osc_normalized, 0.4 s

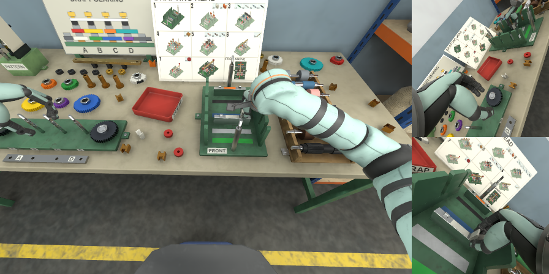R 560 -122 61, 3 4 -100, 100 -9 2, 13, tips 12 25 105, 18 50 106, 3 52 105. L 413 343 193, 0 -1 -100, -90 43 0, 36, tips 13 -15 104, 18 -64 105, 4 -64 105. Base. Head 0 42. Camera 198 1 459, 56 0 -83, 0 -100 0

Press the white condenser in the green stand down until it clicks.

[0.000, 0.000, 0.000, 0.000, 0.000, 0.000, 0.43, -0.001, -0.018, 0.001, 0.000, 0.039, -0.006, 0.000, 0.019, 0.001, 0.000, 0.000, 0.000, 0.000, 0.000, 0.000, 0.11, 0.000, 0.000, 0.000, 0.000, 0.000, 0.000, 0.000, 0.000, 0.000, 0.000, 0.000, 0.000, 0.000, 0.000]
